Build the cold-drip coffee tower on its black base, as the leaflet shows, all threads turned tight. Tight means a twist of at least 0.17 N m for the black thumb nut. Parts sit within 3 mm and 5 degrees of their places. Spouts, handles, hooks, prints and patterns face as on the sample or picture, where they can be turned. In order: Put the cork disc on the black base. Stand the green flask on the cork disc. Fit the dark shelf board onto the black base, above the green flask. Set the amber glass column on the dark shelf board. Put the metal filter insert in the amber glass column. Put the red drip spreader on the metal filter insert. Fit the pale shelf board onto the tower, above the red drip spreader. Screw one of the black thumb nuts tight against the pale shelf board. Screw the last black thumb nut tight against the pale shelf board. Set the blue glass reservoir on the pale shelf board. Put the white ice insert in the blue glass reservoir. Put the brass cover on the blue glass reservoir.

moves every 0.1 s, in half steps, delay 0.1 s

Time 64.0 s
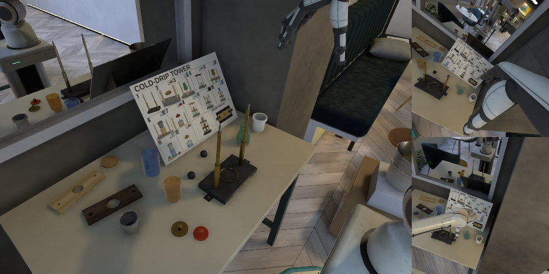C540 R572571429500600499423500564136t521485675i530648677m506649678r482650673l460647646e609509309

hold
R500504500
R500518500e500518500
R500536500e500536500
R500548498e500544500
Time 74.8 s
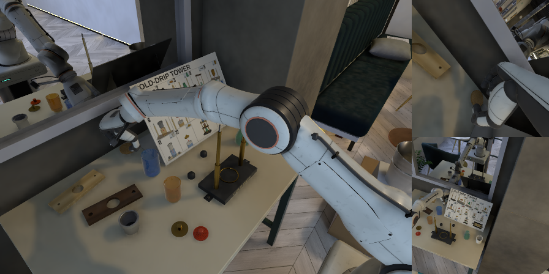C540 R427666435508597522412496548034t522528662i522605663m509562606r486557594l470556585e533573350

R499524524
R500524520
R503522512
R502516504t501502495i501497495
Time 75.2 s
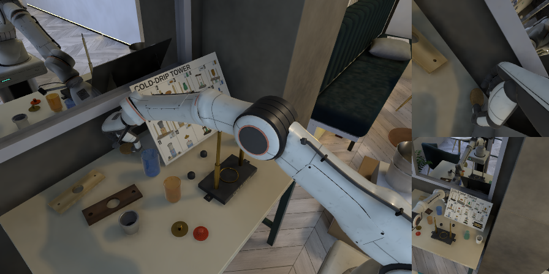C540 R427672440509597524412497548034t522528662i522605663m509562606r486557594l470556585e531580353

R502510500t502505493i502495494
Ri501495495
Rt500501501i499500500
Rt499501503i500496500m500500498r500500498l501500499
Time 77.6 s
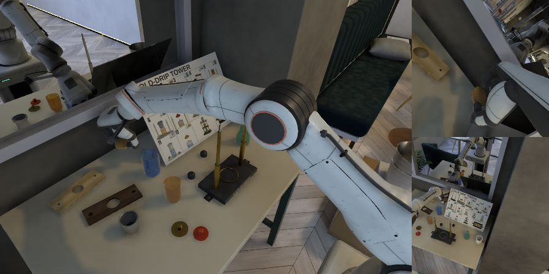C540 R428658431508597525412495548030t523531658i524601657m509564589r485561580l468559572e536566346

R520414444
R525412440
R529410441
R531414441
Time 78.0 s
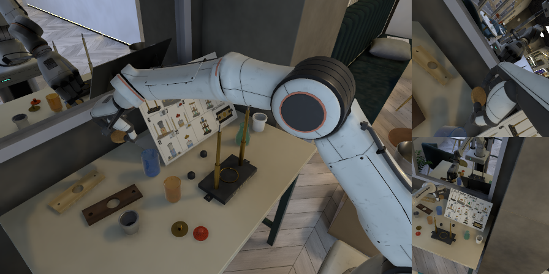C540 R432639418508596525412495547030t523531658i524601657m509564589r485561580l468559572e544552337

R533414441
R539416442
R543418442
R548420443
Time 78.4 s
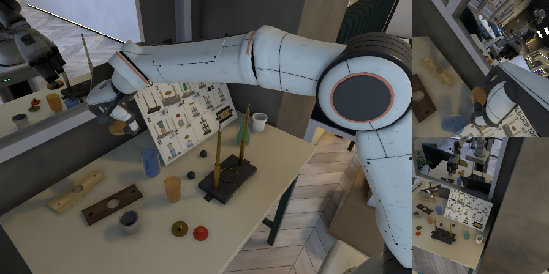C540 R439621406508596525412495547030t523531657i524601657m509564589r485561580l468559572e554541327

R552418445
R556424450
R564424453
R571428457
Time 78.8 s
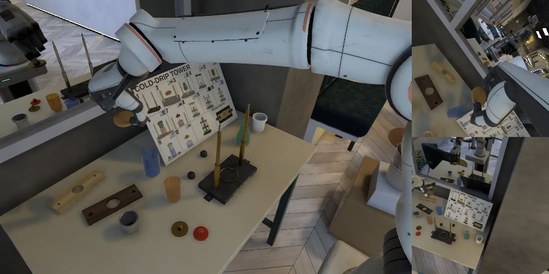C540 R450604394508596525412494547030t523531657i524601657m509564589r485561580l468559572e568532318

R578432464496500498500
R585440473
R593444480496500498500i501490497l501501500
R599456493496500498500
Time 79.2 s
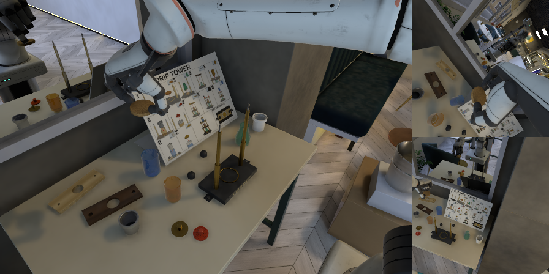C540 R466590386507597525412495547030t523531657i524601657m509564589r485561580l468559572e584527309

R602468503496500498500
R605482515496500498500
R606494526496500498500
R601512535496500498500
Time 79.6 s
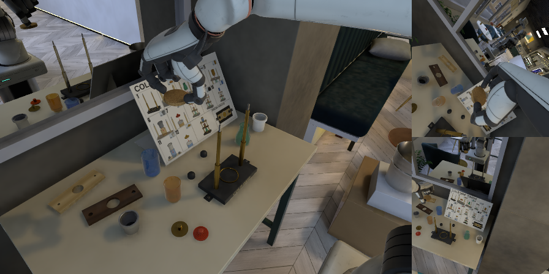C540 R488583386507597523412495547030t523531657i523601657m509564589r485561580l469560572e599527300

R596528543496500498500
R587544548496500498500
R577556549
R565570545498500498500
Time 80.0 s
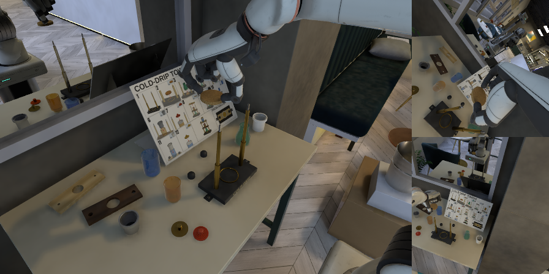C540 R508588394506598521411496546030t523531657i523601657m509564589r485561580l469560572e604527293

R552580542
R540592535498500498500
R529596525
R518598516500500500500
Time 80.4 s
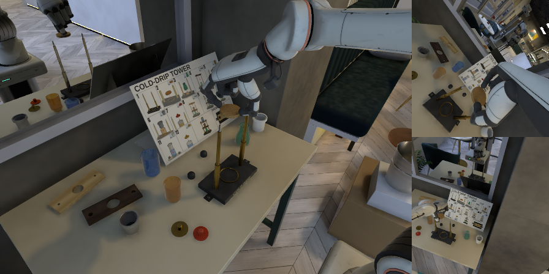C540 R520606403507598519411497546030t523532657i523601657m509564589r485561580l469560572e601527294

R511594507
R504576502
R502554500
R500530498
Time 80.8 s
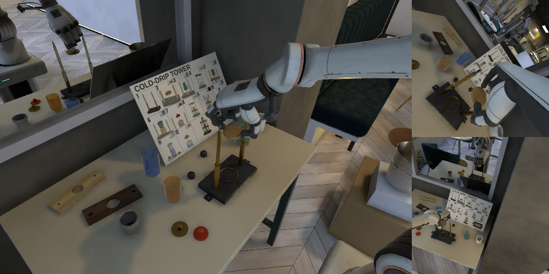C540 R522626406507598518411498546030t523532657i523601657m509564589r485561580l469560572e598527299

R500512498
hold
hold
hold
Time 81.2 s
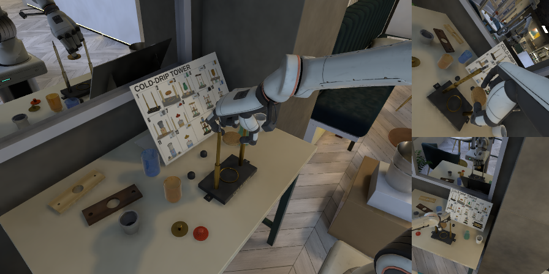C540 R522630405507598519411497546030t523532657i523601657m509564589r485561580l469560572e597526300

hold
R500500500
hold
hold
R500500498
hold
hold
R500498500
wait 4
R502508500
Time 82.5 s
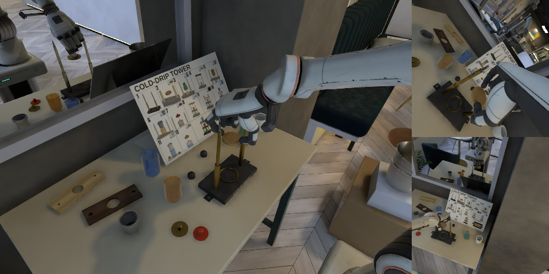C540 R522630405507598519411497546030t523532657i523601657m509564589r485561580l469560572e597526301

R502518500
R500526500
R500530498t501512496i501491498
R502538498
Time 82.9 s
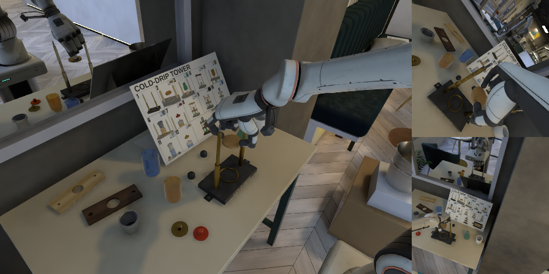C540 R522634405507598519411497546030t523532657i523601657m509564589r485561580l469560572e596526302

R502544498
R502550500
R502554498500500500500
R502562498
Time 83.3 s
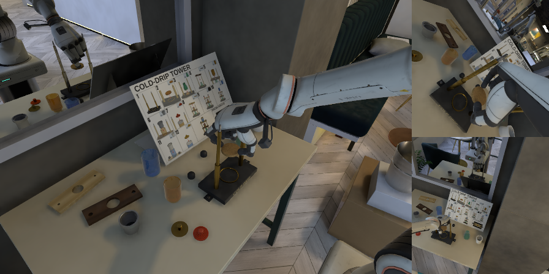C540 R522644405507598519411497546029t523532657i523602658m509564589r485561580l469560572e594527306

R500562498
R502556498
R502550498
R502544498500502500500
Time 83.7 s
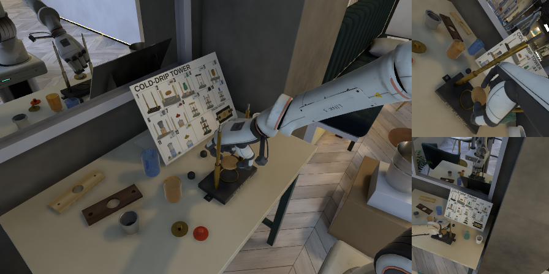C540 R522657405507598518411498546029t523532657i523602658m509564589r485561580l469560572e589527314

R502538498
R500530500
R500526500
R500518500
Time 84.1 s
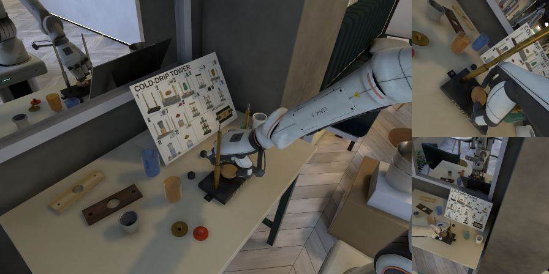C540 R523666405507598518411498546029t523532657i523602658m509564589r485561580l469560572e586529321

R502510500
R502504498
hold
hold
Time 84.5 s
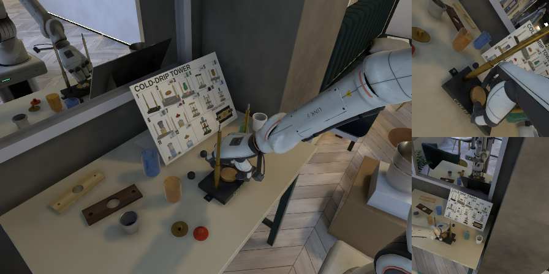C540 R523669405507598519411498546029t523533657i523602658m509564589r485561580l469560572e585529323

Rt500508497i501492497
R500498500t500503499i500497499
Rt500499501i500500501
R500496500t499499502i499502503
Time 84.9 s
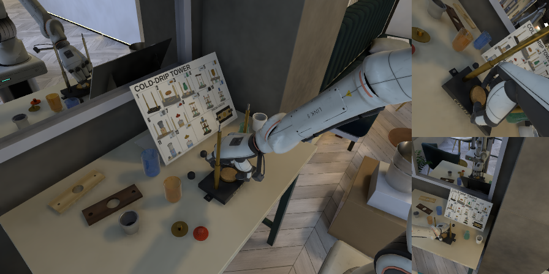C540 R523669405507598518411498546029t523532657i523602658m509564589r485561580l469560572e585529323

R500492500t500498505i499503505
R500484500t496496507i499504507m500498506r500497504l501497503
R500470498t498496505m500497510r501496505l500498504
R500456498m500498511r500498509l501497508
